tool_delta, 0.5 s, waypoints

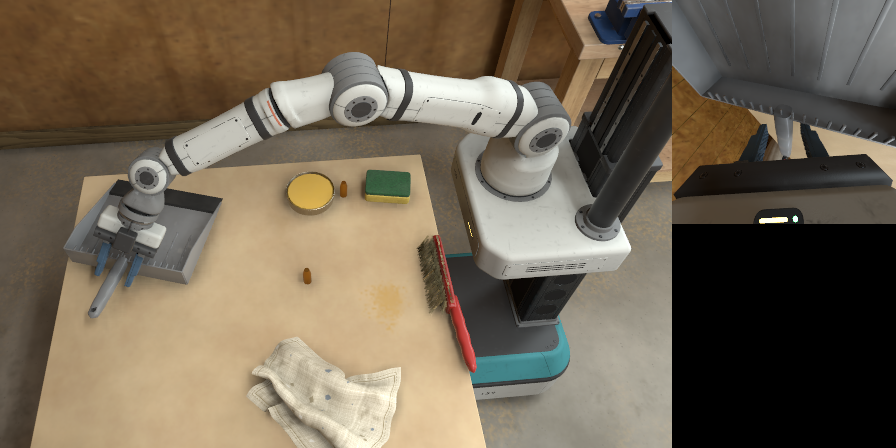R -412 964 559, -43 77 -47, 90 38 -20, 46. Camera 1014, 0 82 57, 100 0 0

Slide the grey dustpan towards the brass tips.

R500500507501500500460
